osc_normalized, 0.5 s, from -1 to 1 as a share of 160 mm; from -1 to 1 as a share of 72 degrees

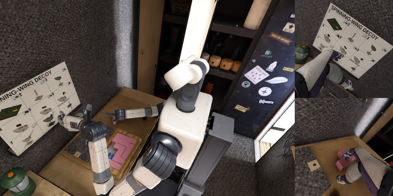R 562 -197 849, 23 1 -97, 50 -86 11, 64, tips 15 7 124, 24 87 126, 6 87 125, -10 40 66, -22 39 59. L 559 135 1221, 60 -72 -36, -77 -64 -3, 96, tips 15 12 123, 21 -106 124, 4 -106 125, -13 -107 122, -28 -104 102. Base. Camera 16 535 1841, 27 -71 -65, -91 -41 7

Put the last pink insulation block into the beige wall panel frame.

[0.196, -0.290, -0.013, 0.035, 0.089, -0.264, -0.34, 0.000, 0.000, 0.000, 0.000, 0.000, 0.000, 0.000, 0.000, 0.000, 0.000, 0.000, 0.000, 0.000, 0.000, 0.000, 0.000, 0.000, 0.000, 0.000, 0.000, 0.000, -1.00, 0.000, 0.000, 0.000, 0.000, 0.000, 0.000, 0.000, 0.000, 0.000, 0.000, 0.000, 0.000, 0.000, 0.000, 0.000, 0.000, 0.000, 0.000]
